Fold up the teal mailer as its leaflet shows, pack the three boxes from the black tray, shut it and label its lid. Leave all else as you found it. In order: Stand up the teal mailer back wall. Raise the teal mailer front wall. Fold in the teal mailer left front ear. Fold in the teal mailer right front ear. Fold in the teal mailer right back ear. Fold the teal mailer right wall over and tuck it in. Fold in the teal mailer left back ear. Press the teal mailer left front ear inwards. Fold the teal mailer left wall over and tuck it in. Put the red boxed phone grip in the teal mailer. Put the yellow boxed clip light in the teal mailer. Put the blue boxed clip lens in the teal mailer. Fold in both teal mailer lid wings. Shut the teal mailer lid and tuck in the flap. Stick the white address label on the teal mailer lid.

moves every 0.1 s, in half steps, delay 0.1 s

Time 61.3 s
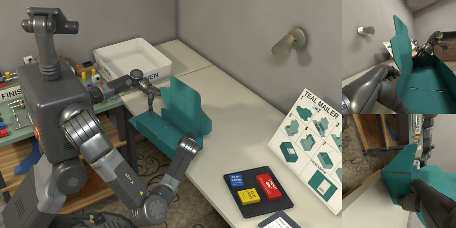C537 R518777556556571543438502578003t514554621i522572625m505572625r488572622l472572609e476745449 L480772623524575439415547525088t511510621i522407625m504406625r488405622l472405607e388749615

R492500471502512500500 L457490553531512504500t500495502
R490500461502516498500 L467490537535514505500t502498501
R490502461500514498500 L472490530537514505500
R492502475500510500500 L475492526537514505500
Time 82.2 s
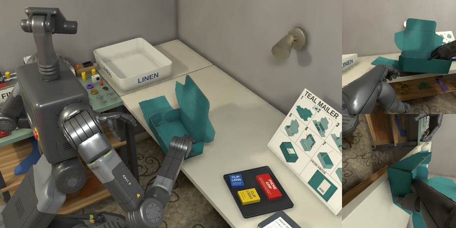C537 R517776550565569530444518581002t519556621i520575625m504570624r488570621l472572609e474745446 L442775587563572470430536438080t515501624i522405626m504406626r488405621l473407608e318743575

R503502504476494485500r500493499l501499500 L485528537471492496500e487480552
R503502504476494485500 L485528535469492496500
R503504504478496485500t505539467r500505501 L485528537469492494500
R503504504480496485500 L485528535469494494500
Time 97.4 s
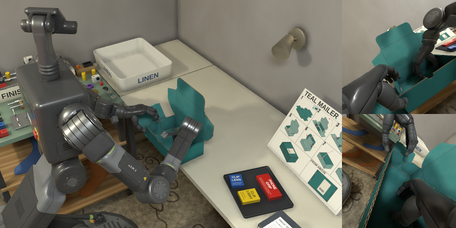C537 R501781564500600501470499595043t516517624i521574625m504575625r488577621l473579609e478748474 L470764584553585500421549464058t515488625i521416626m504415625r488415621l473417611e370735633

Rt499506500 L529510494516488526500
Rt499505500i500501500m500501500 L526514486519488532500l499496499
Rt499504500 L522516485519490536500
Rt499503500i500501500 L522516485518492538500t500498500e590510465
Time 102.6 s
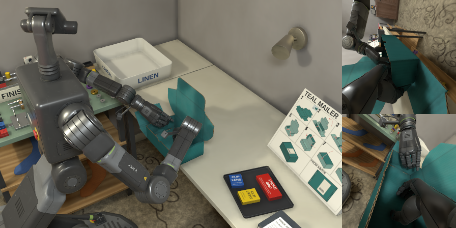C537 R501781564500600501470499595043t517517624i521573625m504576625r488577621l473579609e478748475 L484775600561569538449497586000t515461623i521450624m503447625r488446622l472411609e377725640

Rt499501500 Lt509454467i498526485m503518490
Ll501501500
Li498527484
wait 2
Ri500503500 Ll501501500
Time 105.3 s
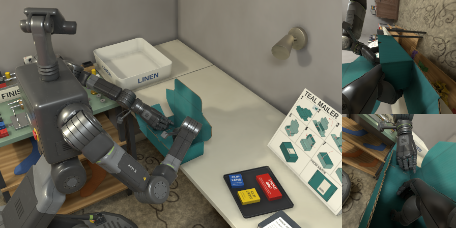C537 R501781564500600501470499595042t516517623i521574625m504575625r488577621l473579609e478748475 L484780599562569538449498586000t511462623i521450624m503448625r487447621l472413610e377727638

Rt499503500i500502500 L499536508i499504498
Rt499502500 L497538508t505487496r500501500
L497538508
L497538508
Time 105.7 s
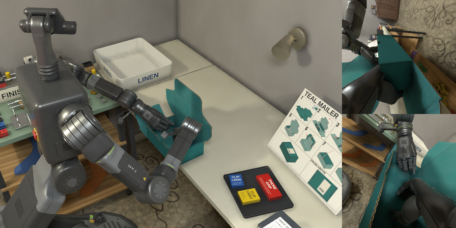C537 R501781564500600501470499595043t516517624i521574625m504576625r488577621l473579609e478748475 L485781599561570537449499586000t511462623i520450624m504448625r487447621l472413610e379727638

L495540509i500504499
hold
Rt499501501 Lr500502499
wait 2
Rm500501500 L494498513t507474489i500510495m500507497r501503499
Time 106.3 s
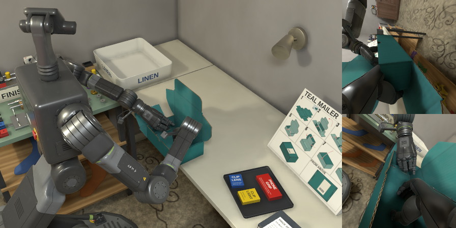C537 R501781564501600501470499595043t516517624i521575625m504576625r488577621l473579609e478748475 L485781599560571537449499586000t511463623i520451624m504449625r487447621l472413610e379727638

L494464515t510458475i499519489m501512493r501505498l501499500
L496458513t512451466i498525485m501516491r501507497l501500500
Rt498502500 L501466506t511452465m501517490r501509496
R499528492t498506500i500501501m500501501 Lt511452465m501518490
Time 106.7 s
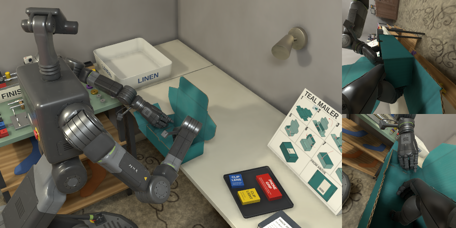C537 R501781565500600502470498595044t517515624i521574624m505575625r488577621l473579609e478748475 L483777601559571538449497586000t512461623i521451624m505447626r487445622l472413610e378725640

Lm500518489r502511495
Li497525484
Rt498505499
Rt498504499
Ri500501500
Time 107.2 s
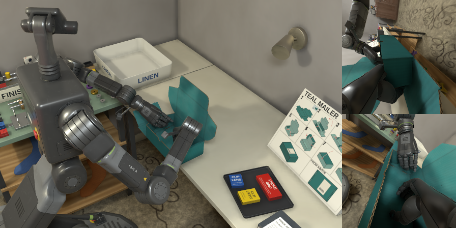C537 R501780564499600504470496595043t517516624i521574625m505575625r488577621l473579609e478748474 L483777601560570538449497586000t512461623i521451624m505447626r488445622l472413610e377724640

Rt498502500
hold
Ri500502501
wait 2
L505492503t509457472i498521488m500517490r500510495
L503496504t508463479i498518491m500515492r500509496l500499500
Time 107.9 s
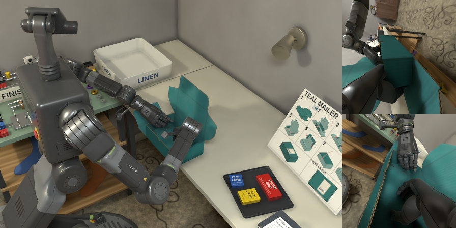C537 R501780564499600504470496595042t516517624i521574624m505575625r488577621l473579609e477748474 L483777601560570538449497586000t512461623i521451624m505447626r488445622l472413610e377724640

L503502504t506470484i498514493m500513493r501508496
L505506503t505474488i499512495m500512494l500499500
L505508503t505477489i498510495m500511494r501507497l501498499
L505508503t504478491i497509496m500510495r500505497
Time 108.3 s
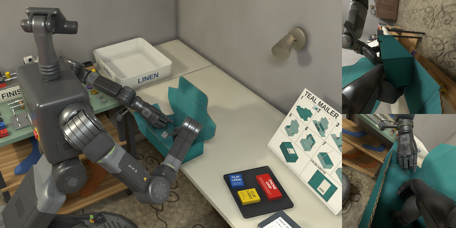C537 R501781564500600503470497595042t516518624i521575625m505576625r488577621l473579609e478748474 L483778601560570538449497586000t513462623i523451624m505448626r488446622l472412610e377725640

L505510503t504479491i499508496r500505498l500499500
R499526494 L503512504t504480492i500507497m500509496l500501500
R499528494 L503516504m499508496r501504498
L503520504t504480493i499506498
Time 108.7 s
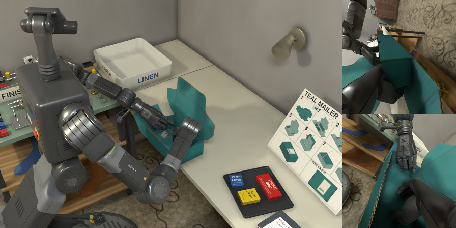C537 R501781564500600502470498595042t516518624i521575625m504576625r488577621l473579609e478748474 L483780601561569538449498586000t512463624i521451624m505448625r487447621l472411609e377726639

R499528496 L503522506t504481493l500501500
L503522506i499505498m501507496r500502499
R499530496 L503520508t505480492i499506497m501506497r500501500
hold
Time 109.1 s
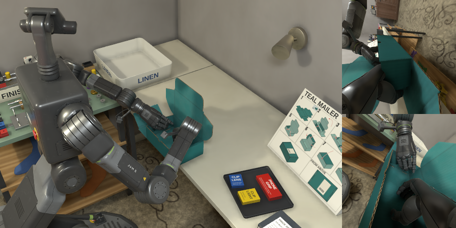C537 R501781564500600502470498595042t516519623i521576625m504576625r488577621l473579609e478748474 L483780600561570537449498586000t512463624i521451624m503449625r488447621l472413609e377726639

hold
Lt505482493l501501500
L503524508t505483494i500505498m501505498
L503530508t505484494
L503534510t504485495m500505498
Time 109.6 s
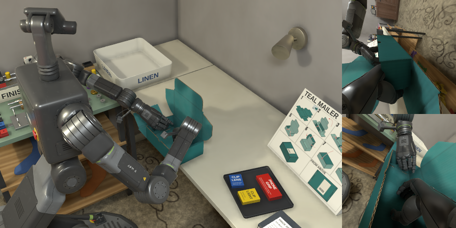C537 R501781564500600502470498595042t516518623i521576625m504576625r488577621l473579609e478748475 L483780600560570537449498586000t512463624i521451624m504449625r488447621l473414609e378726639

L502536512i499504498
L502538512t504486495
hold
L500538512m501504498
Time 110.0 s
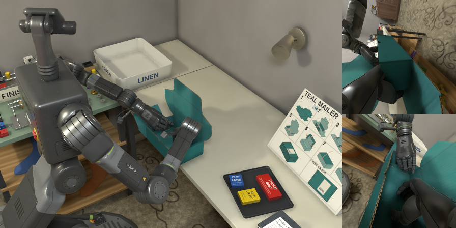C537 R501781564501600502470498595042t516519623i521576625m504576625r488577621l473579609e478748475 L484781600560571537449499586000t512463624i520451624m504449625r488447621l473414609e378726639

L500538512
L500540512
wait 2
L498496514t506473488i500509496m500507497r500502499l500501500
L496462517t509457475i499519490m501512494r500505498l500502500
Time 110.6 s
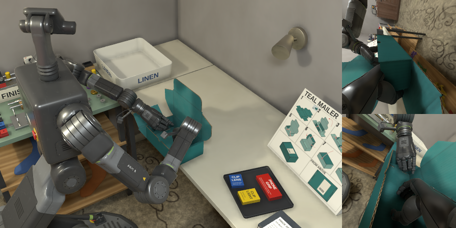C537 R501781564500600502470498595042t516519623i521576625m504576625r488577621l473579609e478748475 L484781600559572537449499586000t512463624i520451623m504449625r488447621l473414609e379726639

L500456512t511450465i499525485m501516491r501507497l500503500
R499528494 L501464504m503518489r501508496
R499530490 Lt511451464i498526484m504520488r502509496l500503500
hold
